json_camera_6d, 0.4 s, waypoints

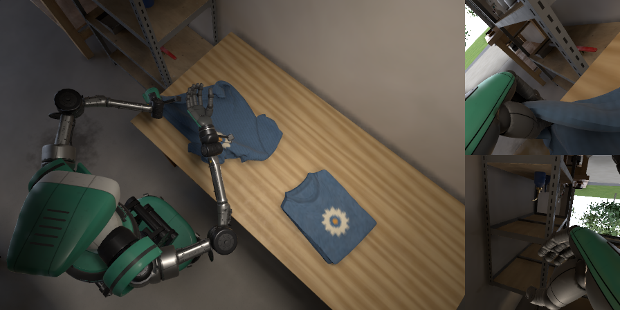R -100 -241 1008, 16 -90 -41, -64 -41 65, 49, tips 15 15 125, 21 79 125, 4 79 125, -13 80 122, -28 82 109. L -376 -281 1390, -11 8 99, 42 91 -3, 0, tips 17 -40 125, 22 -53 126, 4 -47 125, -12 -47 122, -28 -49 109. Base. Camera 2077, 0 -31 -95
{"right": {"position": [-0.100, -0.241, 1.008], "rotation": [0.754, -0.162, 0.637, -0.638, -0.413, 0.650], "gripper": 0.049, "thumb": [0.015, 0.015, 0.125], "index": [0.021, 0.079, 0.125], "middle": [0.004, 0.079, 0.125], "ring": [-0.013, 0.080, 0.122], "little": [-0.028, 0.082, 0.109]}, "left": {"position": [-0.376, -0.281, 1.390], "rotation": [0.901, -0.411, 0.137, 0.419, 0.908, -0.029], "gripper": 0.000, "thumb": [0.017, -0.040, 0.125], "index": [0.022, -0.053, 0.126], "middle": [0.004, -0.047, 0.125], "ring": [-0.012, -0.047, 0.122], "little": [-0.028, -0.049, 0.109]}, "base": [0.000, 0.000, 0.000]}

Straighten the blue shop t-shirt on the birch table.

{"right": {"position": [-0.047, -0.232, 1.008], "rotation": [-0.197, -0.033, 0.980, -0.809, -0.559, -0.181], "gripper": 0.050, "thumb": [0.015, 0.015, 0.125], "index": [0.021, 0.080, 0.125], "middle": [0.004, 0.079, 0.125], "ring": [-0.013, 0.079, 0.122], "little": [-0.028, 0.082, 0.109]}, "left": {"position": [-0.376, -0.281, 1.390], "rotation": [0.901, -0.412, 0.137, 0.419, 0.908, -0.029], "gripper": 0.000, "thumb": [0.022, -0.086, 0.096], "index": [0.018, -0.023, 0.111], "middle": [0.005, -0.036, 0.118], "ring": [-0.012, -0.047, 0.122], "little": [-0.028, -0.049, 0.109]}, "base": [0.000, 0.000, 0.000]}
